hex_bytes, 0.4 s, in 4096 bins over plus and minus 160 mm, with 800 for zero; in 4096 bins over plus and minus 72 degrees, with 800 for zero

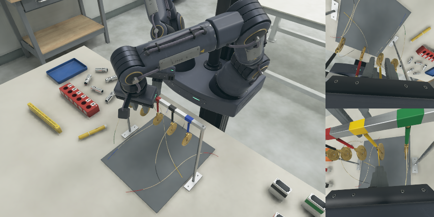R -29 582 609, -13 78 -61, -79 29 53, 0. L -71 537 524, 4 95 32, -95 -6 31, 24. Base. Camera 1654, 0 72 70, 100 0 0

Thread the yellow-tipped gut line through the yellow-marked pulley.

8E77F3805801724855FFF7D489E91280D72E8C3C72800800800
